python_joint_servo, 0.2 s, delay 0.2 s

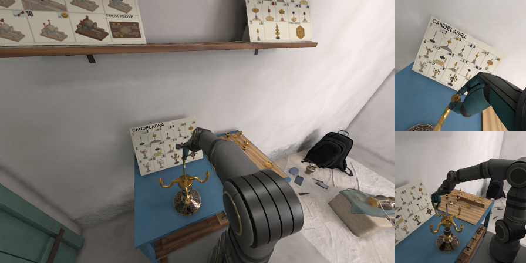R joints 39 -4 33 118 24 35 -4, 469 28 217, -6 33 -94, 98 -18 -12, 7, tips 14 25 104, 13 50 105, 6 38 53. Torso joints 459. Base. Camera 21 128 707, 76 -29 -59, -36 -93 0
arm.servo_j([0.681, -0.068, 0.579, 2.060, 0.427, 0.615, -0.074])
arm.gripper.move(0.007)
arm.move_thumb(0.014, 0.025, 0.104)
arm.move_index(0.013, 0.050, 0.105)
arm.move_middle(0.006, 0.038, 0.053)
torso.move(0.459)
base.move(0.000, 0.000, 0.000)

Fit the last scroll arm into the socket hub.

arm.servo_j([0.678, -0.056, 0.578, 2.079, 0.433, 0.584, -0.087])
arm.gripper.move(0.000)
arm.move_thumb(0.017, 0.052, 0.092)
arm.move_index(0.018, 0.025, 0.093)
